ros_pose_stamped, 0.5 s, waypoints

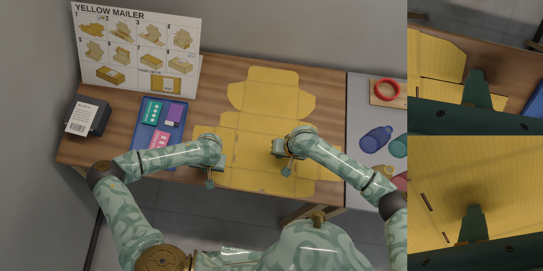R 502 -38 17, 10 16 -98, -2 99 15, 0. L 414 199 14, 0 0 -100, 0 100 0, 0. Base. Camera 87 168 1179, 36 5 -93, 15 -99 1
right_pose: {position: {x: 0.5016, y: -0.0376, z: 0.0167}, orientation: {x: -0.005, y: 0.996, z: 0.078, w: 0.051}}
right_gripper: {position: 0.0000}
left_pose: {position: {x: 0.4137, y: 0.1986, z: 0.0139}, orientation: {x: 0.001, y: -1.000, z: -0.001, w: 0.000}}
left_gripper: {position: 0.0000}
base: {forward: 0.0000, left: 0.0000, turn_left: 0.000}

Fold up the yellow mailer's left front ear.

right_pose: {position: {x: 0.5021, y: -0.0375, z: 0.0150}, orientation: {x: -0.005, y: 0.996, z: 0.078, w: 0.047}}
right_gripper: {position: 0.0002}
left_pose: {position: {x: 0.4140, y: 0.1986, z: 0.0105}, orientation: {x: 0.001, y: -1.000, z: -0.001, w: 0.001}}
left_gripper: {position: 0.0002}
base: {forward: 0.0002, left: -0.0001, turn_left: 0.000}
